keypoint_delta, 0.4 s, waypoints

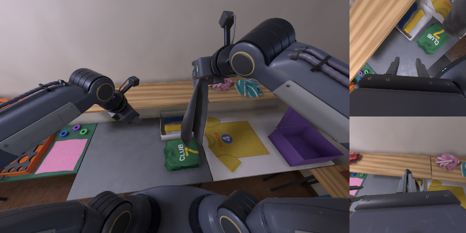R 85 199 386, -25 57 78, 95 0 30, 4. L -167 359 326, 11 91 41, 70 22 -68, 45. Base. Head 0 48. Camera 847, 0 74 67, 100 0 0

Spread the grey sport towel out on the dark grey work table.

R500500500504499501495499499 L500500500 B500500500 E501500
